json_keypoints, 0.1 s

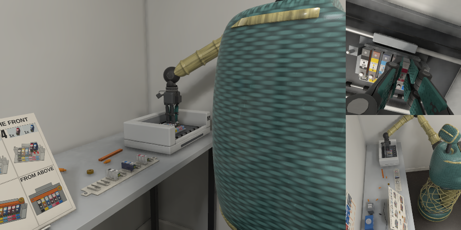R 704 -502 101, 1 0 -100, 5 -100 0, 14. Base. Camera -109 667 409, 56 -81 -20, -82 -57 -2
{"arm": {"points": [702.0, -502.2, 221.4, 702.9, -485.1, 101.5, 704.7, -518.6, 101.4]}, "base": [0.0, 0.0, 0.000]}

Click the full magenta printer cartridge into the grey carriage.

{"arm": {"points": [701.8, -502.1, 220.8, 702.3, -479.9, 100.9, 704.7, -523.5, 100.8]}}
